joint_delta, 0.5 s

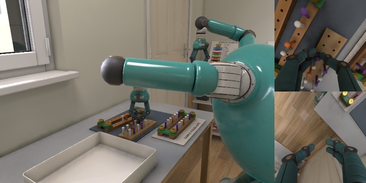R joints 118 112 -59 125 121 -105 0, 349 -348 252, -1 0 -100, 68 74 -1, 29, tips 0 -24 145, 12 23 147, -12 23 147. L joints 115 58 -84 110 -87 80 -80, 475 105 45, 0 1 -100, -92 -39 0, 3, tips 0 5 144, 12 -17 147, -12 -12 147. Torso joints 358. Base. Camera -55 900 445, 54 -80 -27, -83 -56 -2

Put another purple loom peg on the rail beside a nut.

R505499504498503494502501t500501500i500500500m500500500 L544514505502542520494497t500493496i500500500m500509497 T497
